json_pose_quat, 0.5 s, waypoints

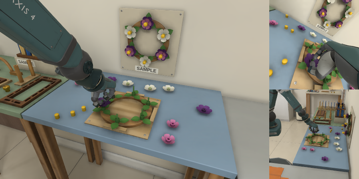R 487 -193 47, 10 12 -99, 78 -63 0, 3, tips 19 33 106, 18 58 107, 7 44 66. Base. Camera -1 -280 407, 85 -4 -52, -4 -100 2
{"arm": {"position": [0.487, -0.193, 0.047], "rotation": [0.033, -0.899, -0.430, -0.072], "gripper": 0.003, "thumb": [0.019, 0.033, 0.106], "index": [0.018, 0.058, 0.107], "middle": [0.007, 0.044, 0.066]}, "base": [0.000, 0.000, 0.000]}

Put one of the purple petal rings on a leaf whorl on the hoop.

{"arm": {"position": [0.487, -0.193, 0.036], "rotation": [0.055, -0.930, -0.327, -0.157], "gripper": 0.000, "thumb": [0.019, 0.035, 0.105], "index": [0.019, 0.055, 0.106]}}
